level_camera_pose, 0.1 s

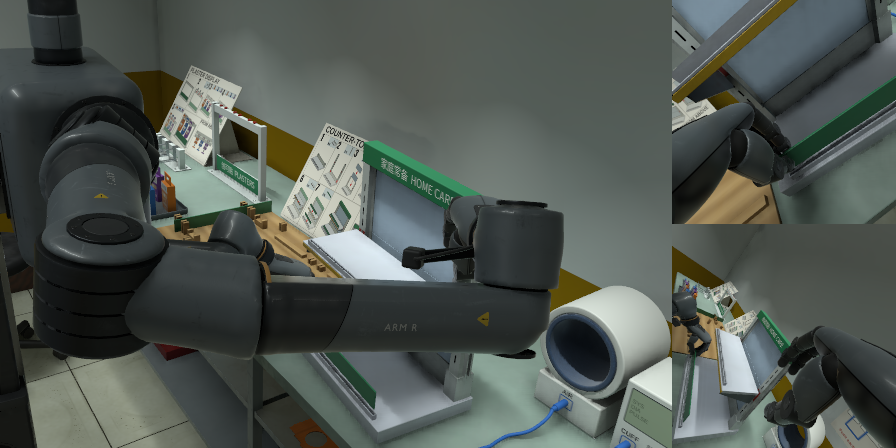R 168 354 701, 3 87 50, 5 -50 87, 50, tips 17 13 124, 27 80 125, 6 80 125, -16 80 121. L -39 687 1109, 12 99 1, -88 11 -47, 0, tips 17 -41 123, 24 -54 124, 6 -54 124, -13 -50 121. Base. Camera 764, 2 41 91, 100 -5 0
R542589425503587550505450587050t500500500i500500500m500500500r500500500 L490672527512599501412511453000t500500500i500500500m500500500r500500500 B500500500

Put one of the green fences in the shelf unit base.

L490672528512599501412511453000t505473487i498521490m500512493
